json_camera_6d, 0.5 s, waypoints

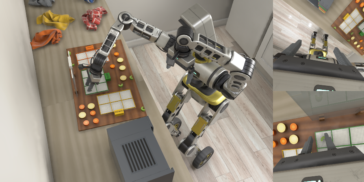R -284 -26 1650, -40 68 61, -33 -73 60, 40. L 183 -77 1220, 0 63 78, -64 -59 48, 110. Base. Camera 1330, 0 -63 -78
{"right": {"position": [-0.284, -0.026, 1.650], "rotation": [-0.855, -0.045, -0.517, -0.326, -0.728, 0.603], "gripper": 0.040}, "left": {"position": [0.183, -0.077, 1.220], "rotation": [-0.766, 0.501, -0.402, -0.643, -0.594, 0.484], "gripper": 0.110}, "base": [0.000, 0.000, 0.000]}

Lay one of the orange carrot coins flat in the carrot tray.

{"right": {"position": [-0.315, 0.065, 1.583], "rotation": [-0.598, 0.105, -0.795, -0.699, -0.554, 0.453], "gripper": 0.040}, "left": {"position": [0.182, -0.076, 1.219], "rotation": [-0.766, 0.502, -0.402, -0.643, -0.594, 0.484], "gripper": 0.110}, "base": [0.000, 0.000, 0.000]}
